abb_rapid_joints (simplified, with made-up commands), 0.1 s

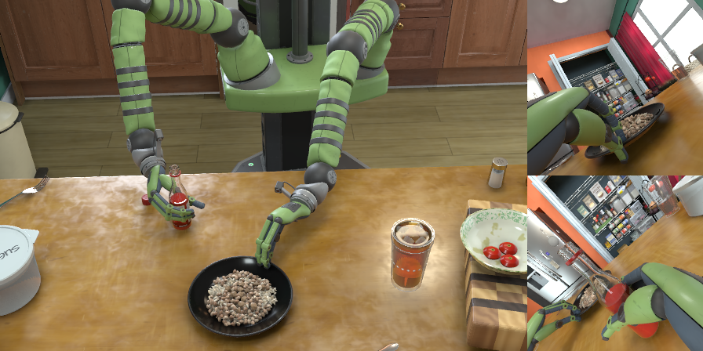R joints 39 38 7 107 118 45 -91, 712 -390 55, 55 78 -30, 82 -57 -1, 20, tips 14 25 149, 23 62 141, 6 57 143. L joints -33 84 -26 50 -24 -30 28, 893 -238 27, 57 -44 -69, -55 43 -72, 8, tips 15 -26 147, 23 -49 144, 6 -50 144. Torso joints 366. Camera 1958 -346 1139, -77 8 -63, 13 99 -3
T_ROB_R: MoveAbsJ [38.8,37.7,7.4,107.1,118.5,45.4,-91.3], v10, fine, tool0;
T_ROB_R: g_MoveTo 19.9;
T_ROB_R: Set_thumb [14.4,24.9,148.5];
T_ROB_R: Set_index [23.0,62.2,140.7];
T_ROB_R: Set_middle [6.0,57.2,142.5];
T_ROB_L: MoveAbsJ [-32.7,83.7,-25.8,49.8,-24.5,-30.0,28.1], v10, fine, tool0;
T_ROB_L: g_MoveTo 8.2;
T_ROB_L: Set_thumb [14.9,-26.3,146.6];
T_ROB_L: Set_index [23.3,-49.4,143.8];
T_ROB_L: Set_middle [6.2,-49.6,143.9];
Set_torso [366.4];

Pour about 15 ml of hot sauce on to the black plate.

T_ROB_R: MoveAbsJ [37.8,36.2,7.3,107.1,119.0,44.0,-92.2], v60, fine, tool0;
T_ROB_R: g_MoveTo 5.1;
T_ROB_R: Set_thumb [16.7,53.4,145.0];
T_ROB_R: Set_index [21.0,45.8,135.6];
T_ROB_R: Set_middle [5.6,44.8,137.1];
T_ROB_L: MoveAbsJ [-32.7,83.7,-25.8,49.9,-24.5,-30.0,28.2], v20, fine, tool0;
T_ROB_L: g_MoveTo 0.0;
T_ROB_L: Set_thumb [15.2,-29.3,146.7];
T_ROB_L: Set_index [22.2,-47.2,142.6];
T_ROB_L: Set_middle [6.0,-47.9,142.7];
